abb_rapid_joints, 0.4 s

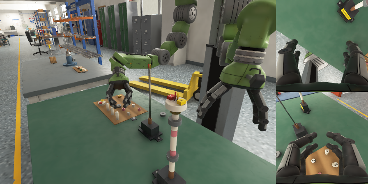R joints -20 24 24 54 73 -83 53, 621 194 90, 19 82 -53, 98 -22 0, 24, tips 18 -20 146, 18 20 147, -18 20 146, -18 -20 146. L joints 50 -17 94 47 118 157 -148, 377 509 156, 15 3 -99, 82 -56 10, 126, tips 18 74 147, 18 -74 147, -18 -74 147, -18 74 147. Torso joints 610. Base. Camera 718 784 404, -27 -87 -41, -95 31 -4
T_ROB_R: MoveAbsJ [-20.4,24.4,23.8,53.8,72.7,-82.9,53.0], vmax, fine, tool0;
T_ROB_R: g_MoveTo 23.8;
T_ROB_R: Set_thumb [18.4,-20.0,146.2];
T_ROB_R: Set_index [18.4,19.7,146.6];
T_ROB_R: Set_middle [-18.4,20.1,146.2];
T_ROB_R: Set_ring [-18.4,-20.3,146.4];
T_ROB_L: MoveAbsJ [49.7,-17.3,93.5,46.9,118.4,156.6,-147.9], vmax, fine, tool0;
T_ROB_L: g_MoveTo 126.1;
T_ROB_L: Set_thumb [18.4,74.0,146.6];
T_ROB_L: Set_index [18.4,-74.1,146.5];
T_ROB_L: Set_middle [-18.4,-74.1,146.5];
T_ROB_L: Set_ring [-18.4,74.1,146.5];
Set_torso [609.7];
Set_base [0.0,0.0,0.0];

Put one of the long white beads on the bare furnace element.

T_ROB_R: MoveAbsJ [-18.0,31.6,18.6,46.0,77.2,-84.2,44.9], vmax, fine, tool0;
T_ROB_R: Set_ring [-18.4,-20.0,146.4];
T_ROB_L: MoveAbsJ [49.7,-17.4,93.6,46.8,118.4,156.7,-148.0], vmax, fine, tool0;
Set_base [0.0,-0.1,0.0];
